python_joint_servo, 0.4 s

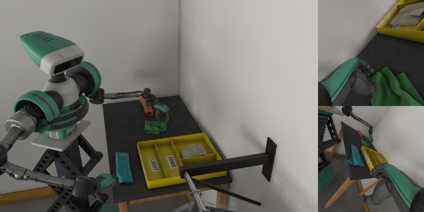R joints 52 85 -68 102 139 -60 -89, 381 -295 145, 3 26 -97, 14 96 26, 68, tips 15 5 125, 21 88 125, 4 89 126, -13 89 122, -27 89 109. L joints -21 38 27 108 40 -62 6, 386 493 46, 0 0 -100, -97 -24 0, 30, tips 15 -24 124, 21 -70 126, 4 -69 125, -13 -70 122, -27 -72 110. Torso joints 346. Base. Camera 923 -1144 1069, -29 84 -47, 95 31 -3
right.servo_j([0.908, 1.490, -1.186, 1.778, 2.422, -1.051, -1.545])
right.gripper.move(0.068)
right.move_thumb(0.015, 0.005, 0.125)
right.move_index(0.021, 0.088, 0.125)
right.move_middle(0.004, 0.089, 0.126)
right.move_ring(-0.013, 0.089, 0.122)
right.move_little(-0.027, 0.089, 0.109)
left.servo_j([-0.359, 0.669, 0.473, 1.883, 0.701, -1.075, 0.105])
left.gripper.move(0.030)
left.move_thumb(0.015, -0.024, 0.124)
left.move_index(0.021, -0.070, 0.126)
left.move_middle(0.004, -0.069, 0.125)
left.move_ring(-0.013, -0.070, 0.122)
left.move_little(-0.027, -0.072, 0.110)
torso.move(0.346)
base.move(0.000, 0.000, 0.000)

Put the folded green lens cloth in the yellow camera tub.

right.move_thumb(0.015, 0.005, 0.124)
right.move_ring(-0.013, 0.088, 0.122)
right.move_little(-0.028, 0.091, 0.109)
left.servo_j([-0.360, 0.660, 0.468, 1.886, 0.686, -1.071, 0.117])
left.gripper.move(0.031)
left.move_thumb(0.015, -0.024, 0.125)
left.move_middle(0.004, -0.069, 0.126)
left.move_ring(-0.012, -0.070, 0.122)
left.move_little(-0.028, -0.071, 0.109)
